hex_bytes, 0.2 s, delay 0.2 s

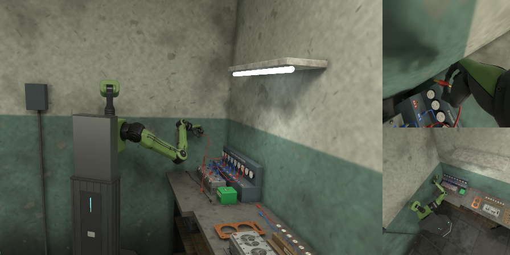R 105 393 1963, 62 78 9, 52 -49 70, 0, tips 18 38 106, 22 61 108, 7 46 62, -10 43 55. Base. Camera 1513, 1 16 99, 100 -5 0

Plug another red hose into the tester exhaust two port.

8597D2ABD94F6E25B5FFF80F8287D68067DE7D6800800800800800800800800800
